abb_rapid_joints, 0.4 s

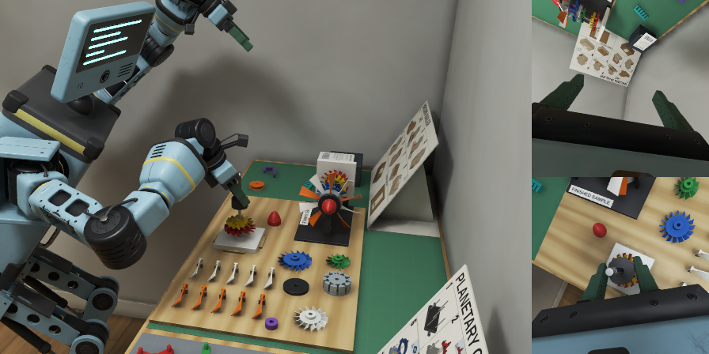R joints 119 53 -60 115 -105 89 40, 570 -228 933, 50 17 -85, 31 -95 -1, 41. L joints 166 6 -73 56 -103 101 -131, 603 48 1267, 71 0 -71, 0 100 0, 110. Torso joints 261. Base. Camera 493 -1432 1503, 11 91 -39, 99 -11 2
T_ROB_R: MoveAbsJ [118.8,52.6,-60.4,115.4,-105.2,89.3,40.4], vmax, fine, tool0;
T_ROB_R: g_MoveTo 40.8;
T_ROB_L: MoveAbsJ [166.4,5.6,-73.1,56.4,-103.0,101.2,-131.1], vmax, fine, tool0;
T_ROB_L: g_MoveTo 110.0;
Set_torso [260.8];
Set_base [0.0,0.0,0.0];

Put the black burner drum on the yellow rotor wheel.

T_ROB_R: MoveAbsJ [115.7,54.2,-62.9,117.4,-108.3,85.1,41.2], vmax, fine, tool0;
T_ROB_R: g_MoveTo 55.8;
Set_base [0.3,0.1,0.0];
